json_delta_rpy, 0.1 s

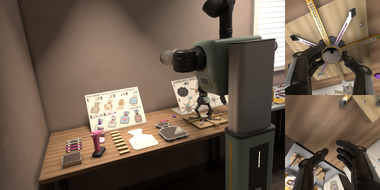R 429 -341 86, -1 1 -100, 70 71 0, 21, tips 0 -20 145, 23 18 146, 0 18 146, -23 19 147. L 373 -82 49, 0 0 -100, 43 90 0, 52, tips 0 33 145, 23 -29 146, 0 -36 147, -23 -28 146. Base. Camera -828 753 605, 92 -29 -25, -32 -94 -10

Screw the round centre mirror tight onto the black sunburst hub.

{"right": {"grip": 0.17}, "left": {"position": {"x": 0.0, "y": -0.5, "z": -0.2}, "rotation": {"roll": -0.1, "pitch": 0.1, "yaw": -11.8}, "grip": 0.29}}
